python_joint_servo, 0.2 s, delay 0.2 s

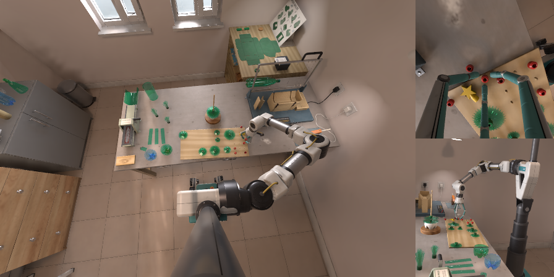R joints 87 63 -121 90 -92 56 86, 465 -370 24, 0 0 -100, -53 85 0, 31, tips 0 -22 200, 19 11 200, -19 11 200. Torso joints 415. Base. Camera 42 -14 1155, 37 -2 -93, -7 -100 -1
arm.servo_j([1.526, 1.106, -2.110, 1.578, -1.613, 0.983, 1.507])
arm.gripper.move(0.031)
arm.move_thumb(0.000, -0.022, 0.200)
arm.move_index(0.019, 0.011, 0.200)
arm.move_middle(-0.019, 0.011, 0.200)
torso.move(0.415)
base.move(0.000, 0.000, 0.000)

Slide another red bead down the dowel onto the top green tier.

arm.servo_j([1.525, 1.106, -2.110, 1.579, -1.615, 0.980, 1.509])
arm.gripper.move(0.020)
arm.move_thumb(0.000, -0.016, 0.200)
arm.move_index(0.013, 0.008, 0.200)
arm.move_middle(-0.014, 0.008, 0.200)
